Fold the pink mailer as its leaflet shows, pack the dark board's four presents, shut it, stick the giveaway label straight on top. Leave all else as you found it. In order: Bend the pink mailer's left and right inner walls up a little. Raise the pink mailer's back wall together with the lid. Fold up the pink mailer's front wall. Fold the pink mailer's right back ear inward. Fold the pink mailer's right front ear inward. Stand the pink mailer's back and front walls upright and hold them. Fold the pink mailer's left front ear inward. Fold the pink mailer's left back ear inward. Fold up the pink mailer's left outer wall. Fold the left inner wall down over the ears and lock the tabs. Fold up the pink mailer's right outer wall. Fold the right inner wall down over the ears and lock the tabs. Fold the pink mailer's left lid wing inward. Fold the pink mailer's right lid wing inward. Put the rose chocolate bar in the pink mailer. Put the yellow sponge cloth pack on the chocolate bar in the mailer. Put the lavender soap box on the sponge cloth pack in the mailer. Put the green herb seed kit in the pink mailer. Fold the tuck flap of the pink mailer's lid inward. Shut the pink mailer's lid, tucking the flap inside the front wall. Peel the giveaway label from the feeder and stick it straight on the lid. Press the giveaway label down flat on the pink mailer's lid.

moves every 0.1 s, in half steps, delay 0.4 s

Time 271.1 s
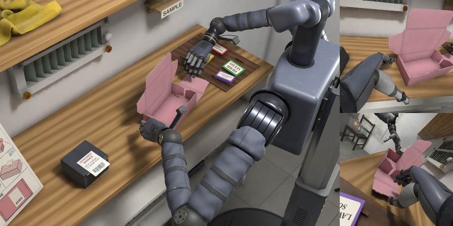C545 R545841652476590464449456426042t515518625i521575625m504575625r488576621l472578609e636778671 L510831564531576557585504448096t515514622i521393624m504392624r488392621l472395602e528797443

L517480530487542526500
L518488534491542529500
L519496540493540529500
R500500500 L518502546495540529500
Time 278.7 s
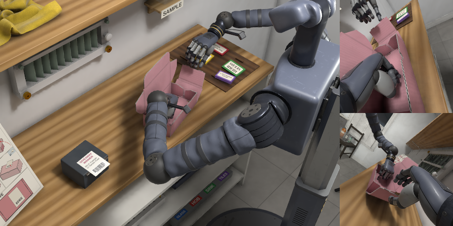C545 R546821643463581454451441436041t515519624i521575625m504575625r488576621l472578609e647779669 L519848596503600509467510406000t521456580i517454624m506456574r490460567l478461560e507799491

R472516456495500503500e488546475
R468508445493498505500e486542477
R467510447486496510500e479552470 Li497485504
R469512449481494515500e470556464
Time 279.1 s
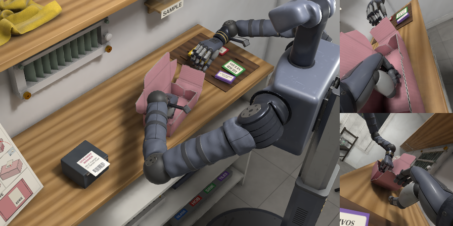C545 R550833650457574448453433443041t515519624i521575625m504575625r488576621l472578609e648791664 L519848596503600509467510406000t521456580i518454624m506456574r490460567l478461560e507799491

R468510451481490515500
R468502453486486510500
R468494455496484501500i500501500 Li497485504
R469484458507484495500 Li497484504
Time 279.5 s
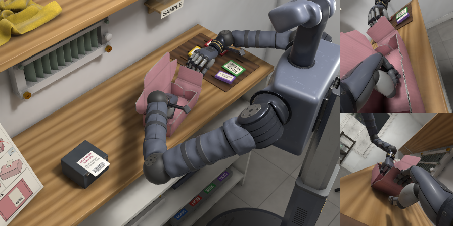C545 R544835638454567442458426448041t515519624i521575625m504575625r488576621l472578609e643804656 L519848596503600509467510406000t521456580i517453624m506456574r490460567l478461560e507799491

R474482463518488489500 Li497485504
R478486467525492484500 Li497486503
R484492477523496488500i501502501 Li497487503
R490498490511498494500i500501500m500501501 Li497486504
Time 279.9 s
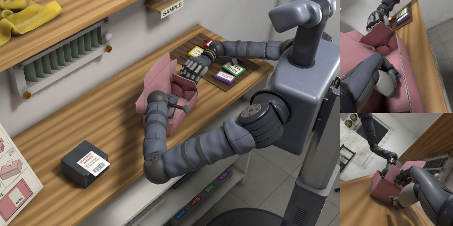C545 R538835629456559433467419451041t515519624i521574625m504575625r488576621l472578609e636808653 L519848596503600509467510406000t521456580i517453624m506456574r490460567l478461560e507799491

R496502499i500499500 Li497485504
Ri500499500 Li497486504
hold
Rm499501501 Li497487504
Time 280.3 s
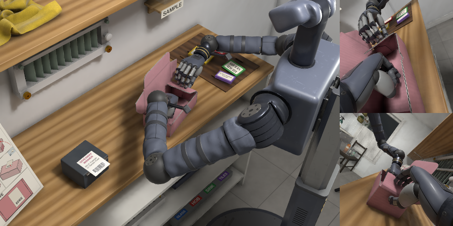C545 R534832622466573441464432436042t515519624i521576626m504575624r488576621l472578609e632804657 L519848596503600509467510406000t521456580i517452624m506456574r490460567l478461560e507799491

R496504499507502495500
R493506495520500490500e496474520
R491508492530500483500m500501501
R492510490532500482500
R492512490532500482500 Li498488503
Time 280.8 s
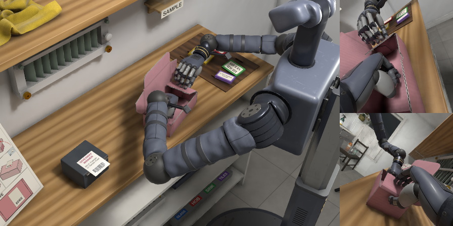C545 R534832622466573441464432436041t515519624i521575626m504575625r488576621l472578609e632804657 L519848596503600509467510406000t521456580i517452624m506456574r490460567l478461560e507799491

R493516493530500481500
R493522495528500483500m500501500 Li498489503
R495526495525500486500 Li498491503
R494520497518500491500 Li498492503
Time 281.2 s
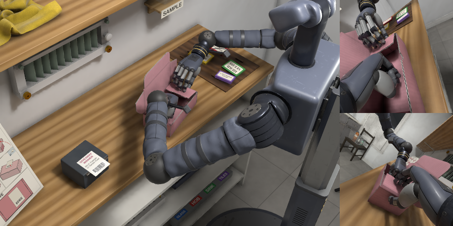C545 R533834621474586455458449425042t515519624i521575626m504575626r488576621l472578609e630798661 L519848596503600509467510406000t521456580i517452624m506456574r490460567l478461560e507799491

R496512499 Li499494502
Rt501500500m501499500 Li499495502
Li499496501
Li499496502
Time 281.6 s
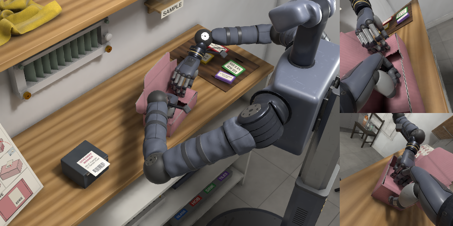C545 R533838620485596475453471417043t515518624i521575626m504577626r488576621l472578609e626794663 L519848596503600509467510406000t521456580i517452624m506456574r490460567l478461560e507799491

Rt500501500m500499499 Li499498501
R500506502505500497500t500505500r500495500l500495500
R499516504509500494500i500497499m500498499r500494500l500493500 Li500499500
R499522504516500491500t500507499i500495499m500497500
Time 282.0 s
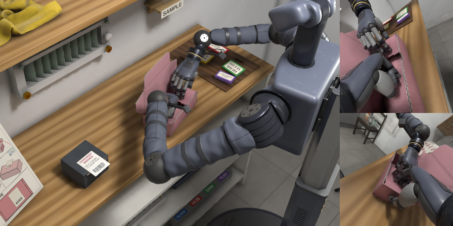C545 R533839620487597478452474416043t515518624i521575626m504577626r488576621l472578609e625794663 L519848596503600509467510406000t521456580i518454623m506456574r490460567l478461560e507799491

R501526504518500489500i500495499m500497500r500496500 Li500499500
R499524504518500489500t500505499i500496500m500497500r500499500l500498500
R501522504518500489500l500498500
R501518504516500491500t500503500i500497500m500498500r500499500
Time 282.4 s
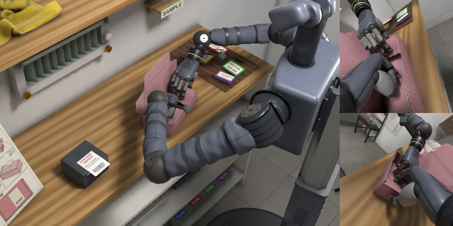C545 R533840620489598481452478415040t515521624i521575625m504576625r488572621l472574609e624794663 L519848597503600509467510406000t521456580i518455623m506456574r490460567l478461560e507799491

R501512506511500494500t500503500m500498500r500499500l500498500 Li500500501
R501508506507500495500t500503500i500496500m500497500l500498500 Li500501500
R501504506t500504500i499496500l500497500 Li500502499
R501504506t500505499i499494499m500496499 Li500504498
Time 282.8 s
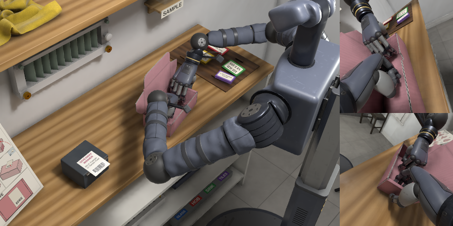C545 R534845621497600494451493413030t515526623i521571625m504572625r488570621l472570609e620793663 L519848597503600509467510406000t521456580i518455623m506456574r490460567l478461560e507799491

Rt500506499i499493499m500496499r500499500l501497500
Rt500506498i500492498m500495499 Li501504499
Rt501506498i500491498r500498500 Li501504498
R498502502500500500500t501507498i500490498m500494499 L498502502500500500500i501505498
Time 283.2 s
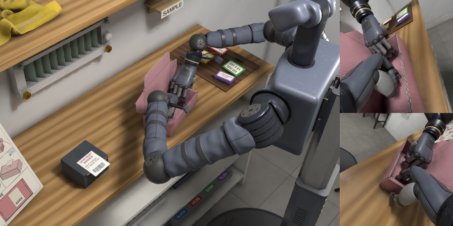C545 R534846622500600500451500413025t516530623i521570625m504571625r488569621l472568609e619792663 L519848597503599509467510406000t521456580i518455623m506456574r490460567l478461560e507799491

Rt501508498 Li500503498
Rt501511497i500490498r500498499 L500500502i500500499
Rt501513496m500495499l500499500 Li499495502
Rt501515496i499490498 Li499494503
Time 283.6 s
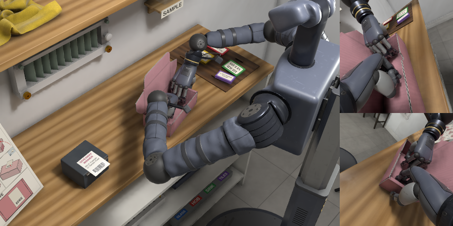C545 R534846622500600500451500413022t516532623i521569625m504570625r488569622l473565609e619792663 L519848597503599510467510406000t521456580i518456623m506456574r490460567l478461560e507799491

R502502500t501516495m500494499r500499500 Li499494503
R504504503t501518494i499489497m500494498l500499500 L498508498498500500500
R503506505 L497512495
R503508505 L497514493498500502500
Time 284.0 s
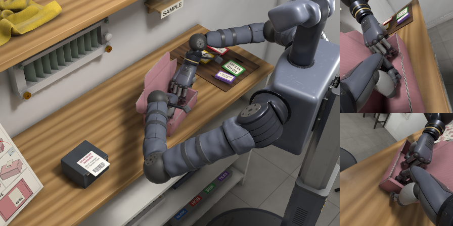C545 R534846622500600500451500413022t516531623i521567625m504568625r488567621l473565609e619792663 L519848597503599510467510406000t521456580i518457622m506456574r490460567l478461560e507799491

Li499497501
hold
hold
hold
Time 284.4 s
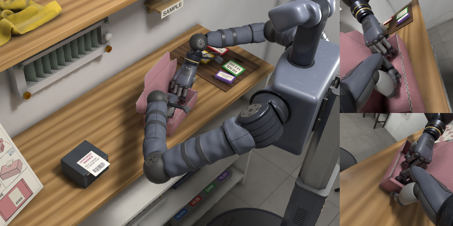C545 R534846622500600500451499413020t515532623i521567625m504568625r488567621l473564609e619792663 L519848596503599510467510406000t521456580i518454624m506456574r490460567l478461560e507799491

hold
hold
hold
Rt503515495i500489497m500494498r500498500
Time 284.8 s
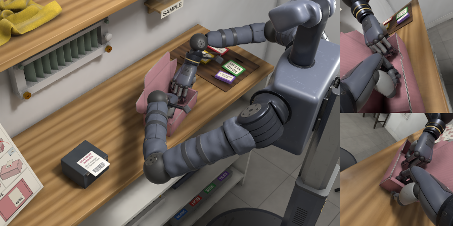C545 R534847623499600500451499413018t515534623i521566625m504567625r488567621l473564609e620792664 L519848596503600510467510406000t521456580i517453624m506456574r490460567l478461560e507799491

Rt503518494i500487497m500493498 Li499497501
R500504502t504527488i500482495m500491497r500497499
R498500502t504528487r500496499 Li500498500
R498498500t504529486i499483494m500491497l500498500 Li499497501
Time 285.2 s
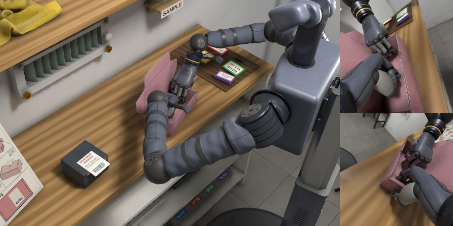C545 R534847623499600500451499413018t515534623i521566625m504567625r488567621l473563609e620792664 L519848596503600509467510406000t521456580i517453624m506456574r490460567l478461560e507799491

R498494498t504525488i499486495l500497500 L498514498i499497501
R498494500i499485494m500493498r500498500l500497500 Li499496501
Rt504523489l500497500
Rt504524488i499483494m501492497
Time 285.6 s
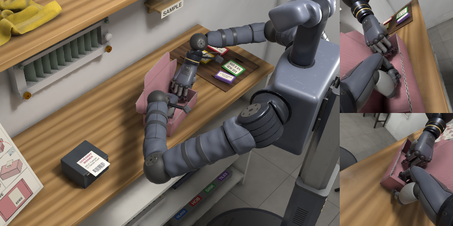C545 R535847623500600500451500413004t516541621i521559624m504561623r488563620l473563609e620792664 L519848596503600509467510406000t521456580i518455623m506456574r490460567l478461560e507799491

R498500500t504525488r500498500l500498499 Li499495502
R498502500
R498506500 Li499498501
hold
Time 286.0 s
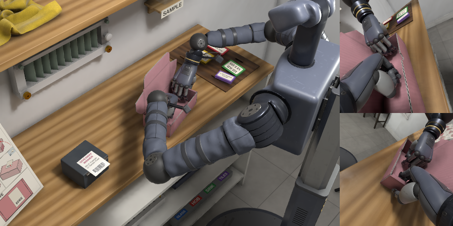C545 R535847623500600500451500413004t516541621i521559624m504560624r488561620l472560609e620792664 L519848596503600509467510406000t521456580i518455623m506456574r490460567l478461560e507799491

hold
L499504496i500499501
Rt503526487m500492497r500498500l501499500 L497488495i500499500
R500506500 L499456496498500500500i500502499
L502426500500500500500i500499500
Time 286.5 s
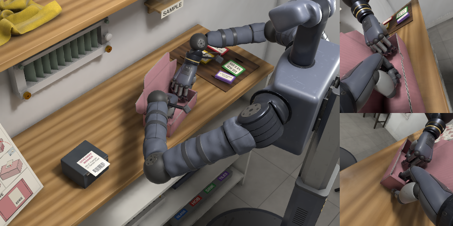C545 R534847623500600499451499413004t516540622i522559625m504559623r488560621l472560609e620792664 L519848596503600509467510406000t521456580i518455623m506456574r490460567l478461560e507799491

Rr500497499 L512424502505502505500i499497501
L519436506510504512500i499497502
L529452509517506519500
L536462513522508524500
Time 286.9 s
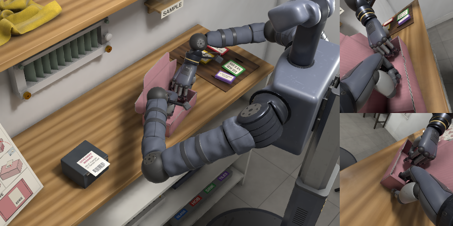C545 R534847623500600499451499413003t516540622i522559625m504559624r488560621l473559609e620792664 L519842595503600508467509406000t521456580i518455623m506456574r490460567l478461560e506797491

L540468514524510525500
L541470518524508525500
L547480523526506525500
L550490526528506526500
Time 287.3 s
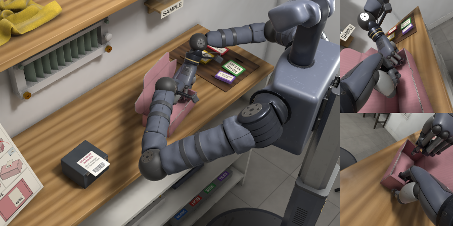C545 R534847623500600499451499413003t516540622i522559625m504559624r487559621l473559609e620792664 L523829597493598518463514408000t521456580i517452625m506456574r490460567l478461560e504793490

Rt503525488m501491496l500499500 L551500530528506526500
L551506534528506524500
L542514538523504520500
L527520540517502515500
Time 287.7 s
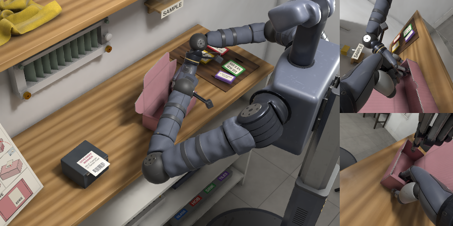C545 R534847623500600499451499413003t516540622i522559625m504559624r487559621l473559609e620792664 L532824602476590536454523414000t521456580i517452625m506456574r490460567l478461560e506797490

L511526541
L499528538
L496520524
L497508507
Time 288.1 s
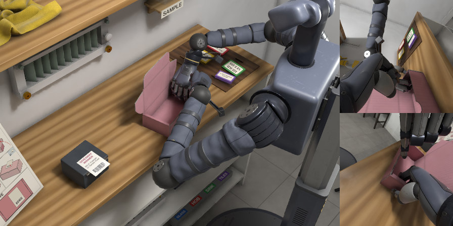C545 R534847623500600499451499413003t516540622i522558625m505559624r487559621l473559609e620792664 L541825610464577553447530420000t521456580i517452625m506456574r490460567l478461560e514808493

hold
hold
L498508502
Rr501496499 L497516504502500500500
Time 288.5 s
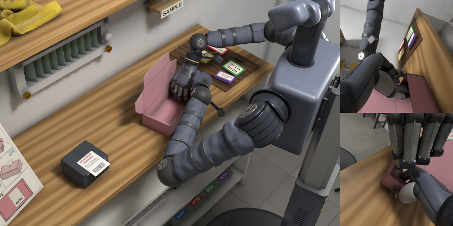C545 R534847623500600499451499413003t516540622i522559625m505559624r487559621l473559609e620792664 L542829617463575555447531421000t521456580i517452625m506456574r490460567l478461560e518812498

L498518502
L498514500
L496512499
L496510501
L496510501
